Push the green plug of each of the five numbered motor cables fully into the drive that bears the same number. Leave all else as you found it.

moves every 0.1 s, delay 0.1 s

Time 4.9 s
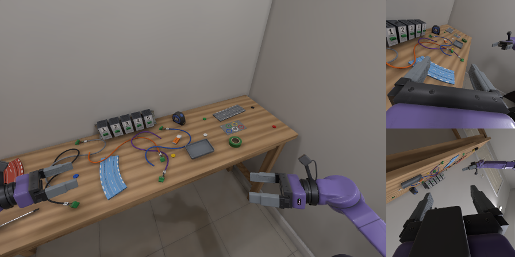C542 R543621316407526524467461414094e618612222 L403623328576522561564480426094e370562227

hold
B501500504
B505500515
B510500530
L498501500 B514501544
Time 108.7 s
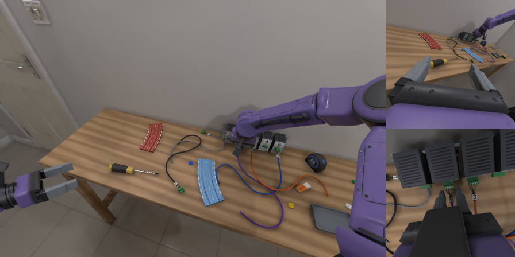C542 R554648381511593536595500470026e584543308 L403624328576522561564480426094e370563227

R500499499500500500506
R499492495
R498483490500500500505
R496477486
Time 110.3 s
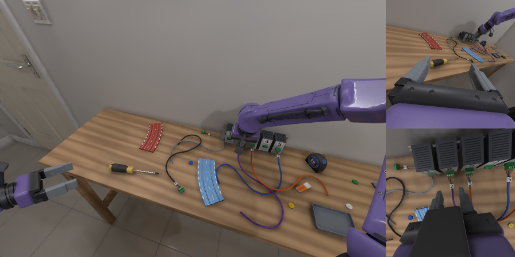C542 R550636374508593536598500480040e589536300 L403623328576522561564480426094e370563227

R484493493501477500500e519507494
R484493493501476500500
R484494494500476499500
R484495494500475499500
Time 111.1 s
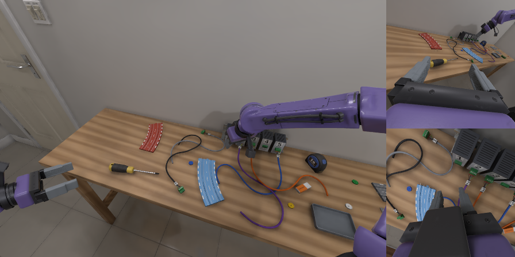C542 R540633369490593535593497536040e599542298 L403624328576522561564480426094e370563227

R488500493498476495500
R488500493498477494500
R487500493498477494500
R487501493499477494500
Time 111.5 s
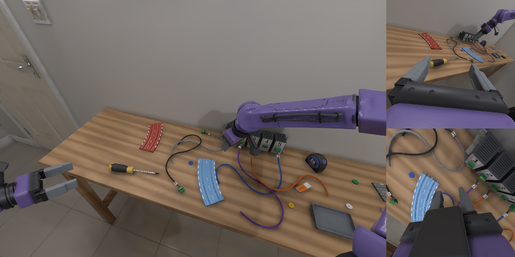C542 R535633366487595529579492560040e599544300 L403623328576522561564480426094e370563227

R488500493499477494500
R488500493500477494500e499506506
R488500493500476494500
R488500494501476494500
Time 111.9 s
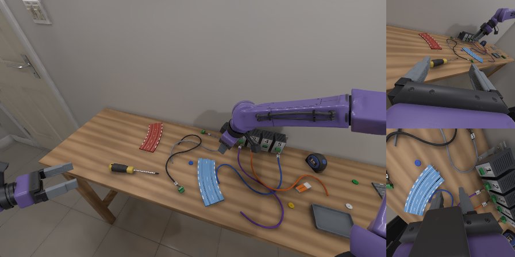C542 R531633364486596525559487580040e598546302 L403624328576522561564480426094e370563227

R488500494501476494500
R488500494502477494500
R488500493502477494500
R488500494503477495500
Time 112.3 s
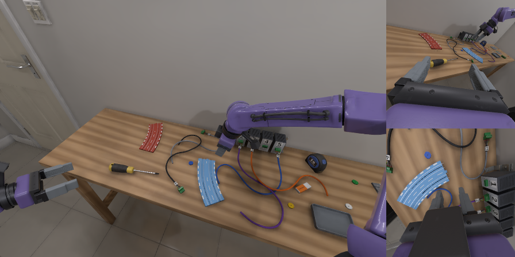C542 R527633362487596523534482593040e596547303 L403624328576522561564480426094e370563227

R488500494503477495500e497504504
R488500494503477495500e498505504
R487500494504476495500e498505504
R487500494504476495500e498504504
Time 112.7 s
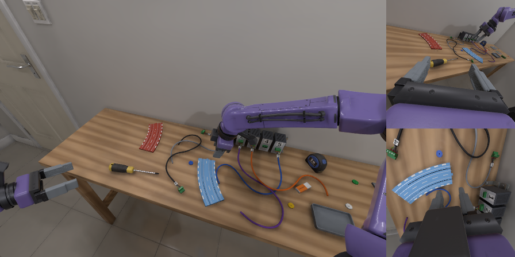C542 R523633360486596523506478597040e595548305 L403623328576522561564480426094e370563227

R487500493504476496500
R487500493503476497500
R487500493502476499500
R487500494501476500500
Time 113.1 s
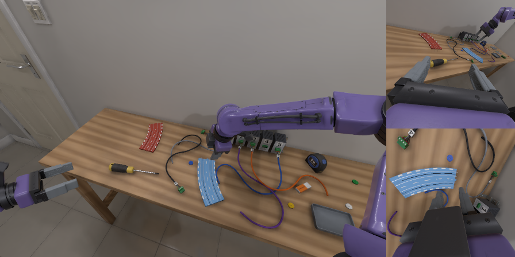C542 R518633358484596522477474594040e595549306 L403624328576522561564480426094e370563227

R487499494500476501500
R487500493499476501500
R487500492498476502500
R487500491497477502500
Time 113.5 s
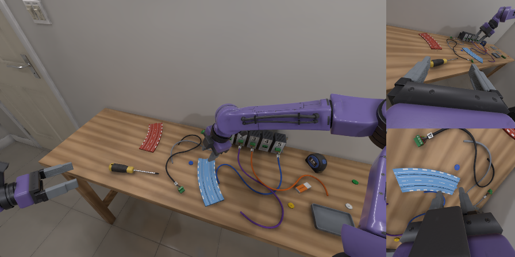C542 R514633355477596516451474584040e595552307 L403624328576522561564480426094e370563227

R487500491496477502500e500514507
R488500492494477502500
R488500491493477502500
R488500492493477502500
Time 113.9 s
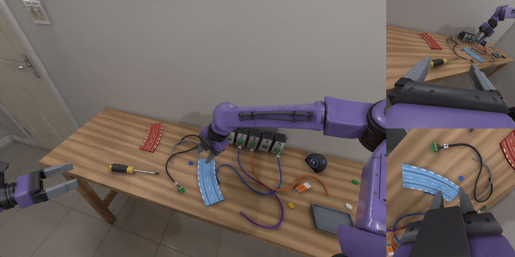C542 R510633352472596503431478569040e594557310 L403624328576522561564480426094e370563227

R488500491493476501500
R489499491493476501500
R490500491493477500500
R490500491493477499500
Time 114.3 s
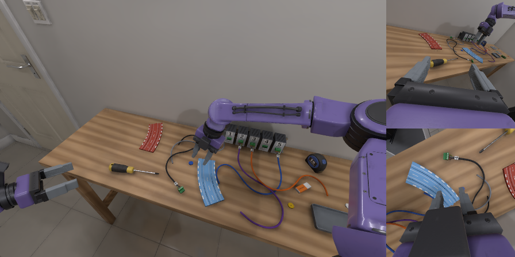C542 R506633349473595487414482549040e590559313 L403624328576522561565480426094e370563227

R490500491493477499500
R490499491493477498500
R490499491493477498500
R491499492494477498500
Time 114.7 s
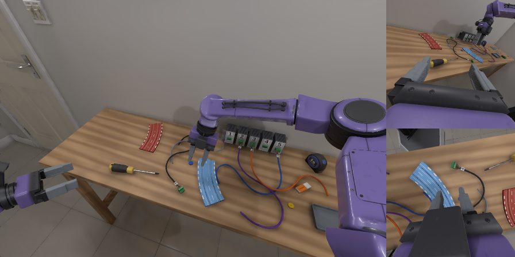C542 R502633346480594473404487525040e582561317 L403624328576522561565480426094e370563227

R491500492494477497500e474508510
R492500492494477497500
R492500492494477496500
R492500492494477496500
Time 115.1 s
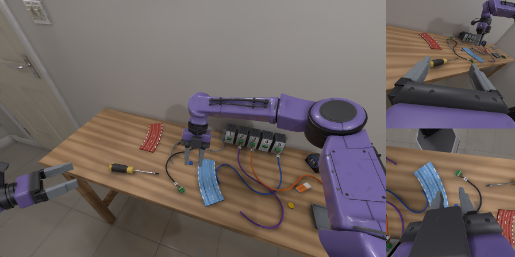C542 R499633344493592462400491498040e573563320 L403624328576522561565480426094e370563227

R492499493494477495500
R492499493495477495500
R492499493495477494500
R491501493496477494500
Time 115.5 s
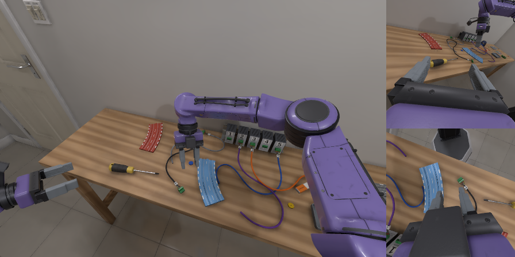C542 R497632341509590457404496472040e561564322 L403624328576522561565480426094e370563227

R488508492496476495500
R483516490497477496497
R478526488498478497500
R474531487499481498500
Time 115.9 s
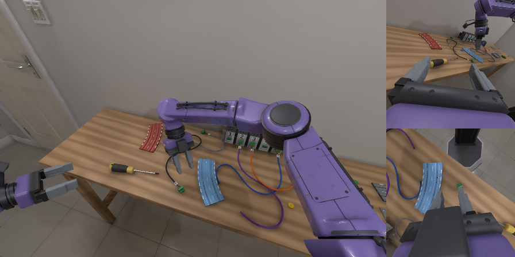C542 R492637338526587458415499447037e548567322 L403624328576522561565480426094e370563227

R477530489500485499500
R482524491500489500500
R489515495
R494508497501497500500
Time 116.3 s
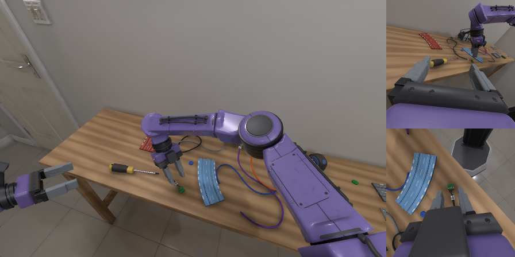C542 R485646335533586462424500435037e539573321 L403624328576522561564480426094e370563227

hold
hold
hold
R500500500
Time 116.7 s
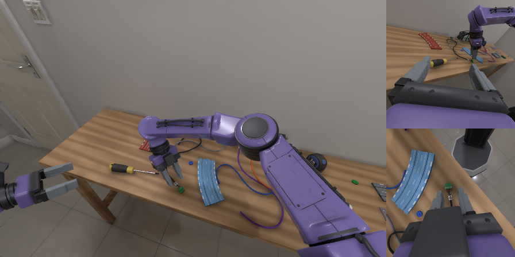C542 R484646335533587463425501434037e538574321 L403624328576522561564480426094e370563227

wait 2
R505512500500500501494e506510503
R509522499499501501493
R511527497
R510523496
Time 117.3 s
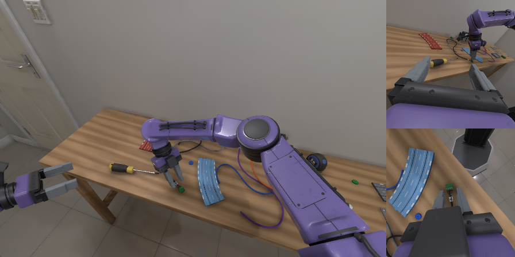C542 R486652334532587462424499435030e540577322 L403623328576522561564480426094e370562227

R506515495
R503508496
R501503498
hold
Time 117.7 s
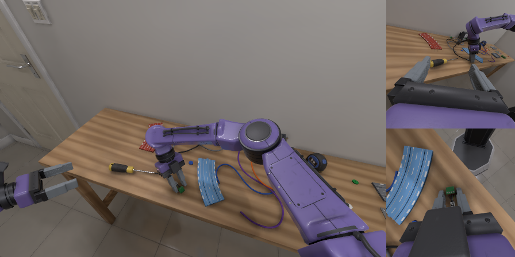C542 R488656333532587462424499435030e542579322 L403623328576522561564480426094e370562227

hold
R500500500500500500470
hold
hold
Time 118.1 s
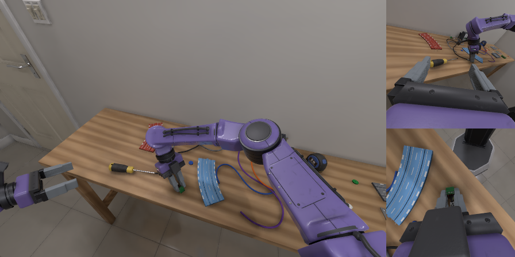C542 R488656333532587462424499435019e542579322 L403623328576522561564480426094e370562227

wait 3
R495497513500497500500
R490494526500494500500
R486492537500491500500
R485490541501490500500
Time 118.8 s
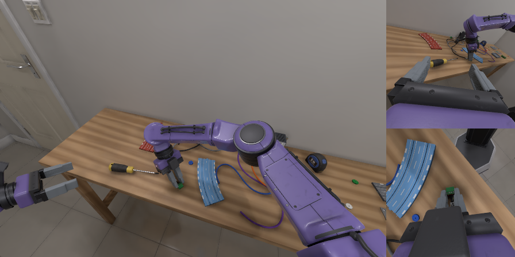C542 R485654340534586463428499431019e535581320 L403623328576522561565480426094e370562227

R488480541503491501500
R492468539505492503500
R498454533507495506500
R503445526510499509500
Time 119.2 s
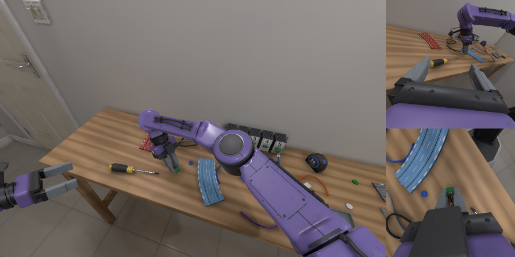C542 R482645353535589470435500424019e526581316 L403623328576522561564480426094e370562227

R507443515512503512500e549453515
R509444505514505514500e561454515
R509448497515507515500e565457509
R509450493515508515500e562462502
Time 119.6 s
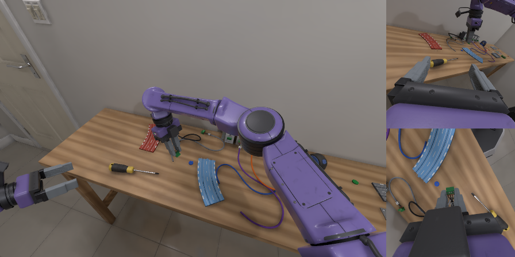C542 R484627357520597484431502427019e544565321 L403624328576522561564480426094e370563227

R508452491515509515500
R508452490515509515500
R508451490514511514500
R507450489512513514500
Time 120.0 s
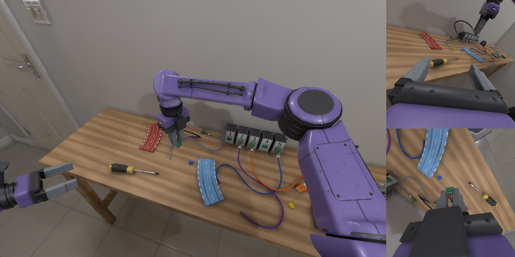C542 R487610354502600501424502436019e563554318 L403623328576522561564480426094e370563227

R506450488510516513500
R505452487509517512500e531479484
R505456488508516511500e526482485
R505461490507514509500e521485486
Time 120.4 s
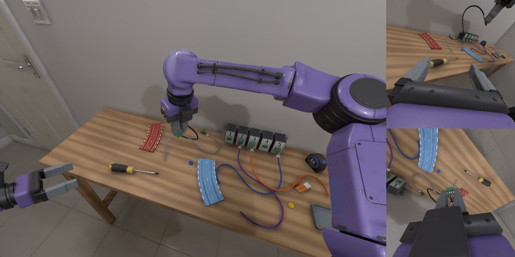C542 R489594350488598514413496451019e574546313 L403624328576522561564480426094e370563227

R504469493506511507500
R503477495505508505500
R501486497503505503500
hold
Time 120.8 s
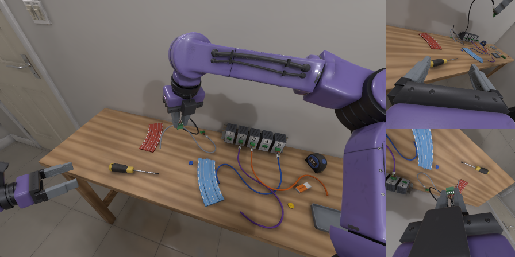C542 R490585348483596521408492461019e578542310 L403624328576522561564480426094e370563227

hold
hold
hold
hold
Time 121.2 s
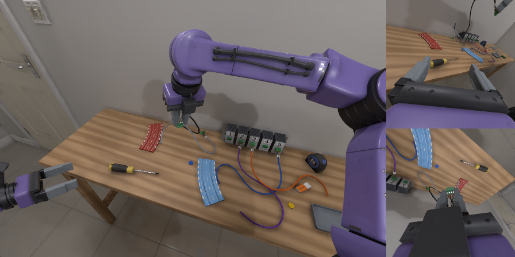C542 R490584347483596521408492461019e578542309 L403624328576522561564480426094e370563227

hold
hold
hold
hold
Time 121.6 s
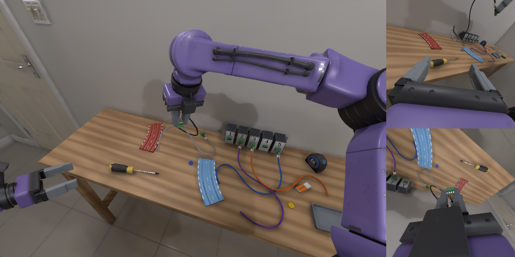C542 R490584347483596521408492461019e578542309 L403624328576522561564480426094e370563227

hold
hold
hold
hold
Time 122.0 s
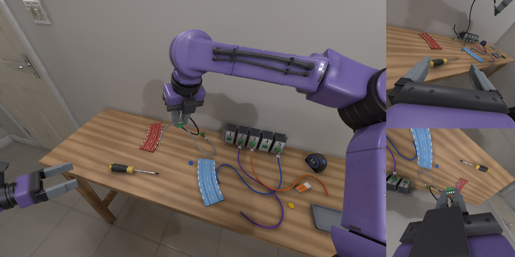C542 R490584347483596521408492461019e578542309 L403624328576522561564480426094e370563227

hold
hold
hold
hold
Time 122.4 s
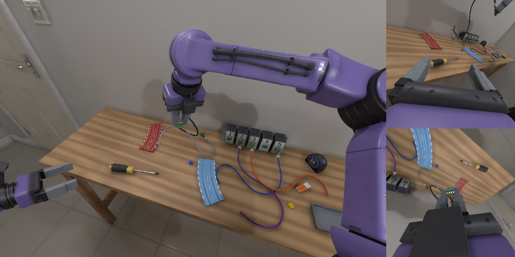C542 R490584347483596521408492461019e578542309 L403624328576522561564480426094e370563227

hold
hold
hold
hold
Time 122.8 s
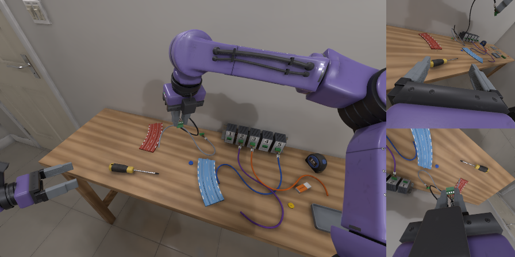C542 R490584347483596521408492461019e578542309 L403624328576522561564480426094e370563227

hold
hold
hold
hold
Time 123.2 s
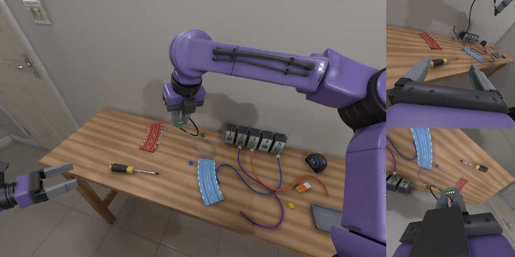C542 R490584347483596521408492461019e578542309 L403624328576522561564480426094e370563227

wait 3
L511500506500497502497
L523501514499493504493
L538501523498488506500
L546502528498485508495
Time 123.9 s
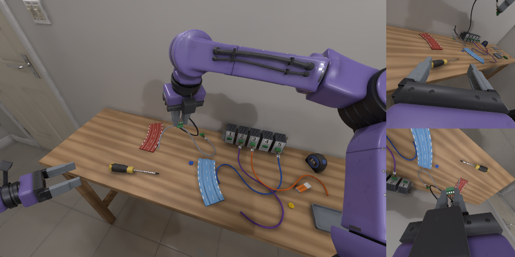C542 R490584347483596521408492461019e579542309 L408624331573524564568482429087e371561228

L551503530497484509500
L551503529497484509496
L542503523496486508500
L532503516497489506500
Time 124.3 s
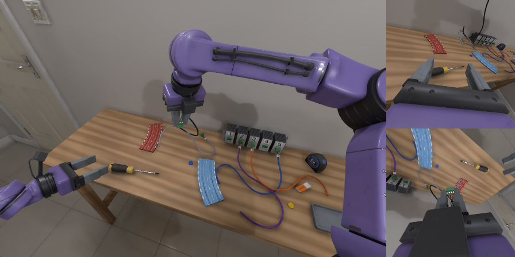C542 R490584347483596521408492461019e578542309 L424624342558532575581487443078e370564232

L524502511497492504500
L520501510498494503500
L517500510498494503500
L522501514497491504495
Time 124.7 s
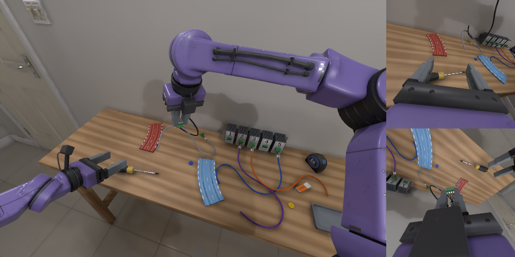C542 R490584347483596521408492461019e579542309 L434625346549538579587490451078e369579234

L533502521496487506500
L543501527496484507496
R501500500 L549500530496482507500
L548499529496482506497
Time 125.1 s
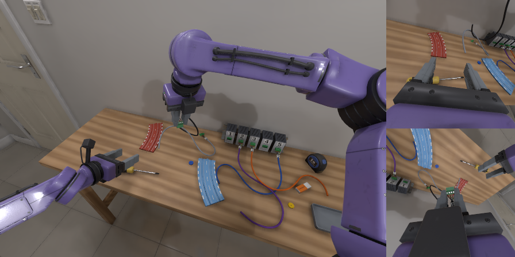C542 R490584347483596521408492461019e579542309 L445626353535545582593494464069e374588248

L543500525495484505500
L536500519496487505500
L527501514497490504500
L518500509498494503500
